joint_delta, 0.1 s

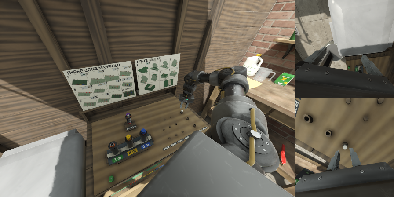R joints 98 79 -123 75 -66 8 -37, 374 -692 93, -1 0 -100, 83 56 0, 31. L joints 140 46 -132 121 -72 27 -151, 440 354 346, 0 0 -100, 80 -60 0, 110. Torso joints 817. Base. Camera 114 -56 694, 58 -51 -64, -66 -75 0

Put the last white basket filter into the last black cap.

R483500499506523495509500 B500500500
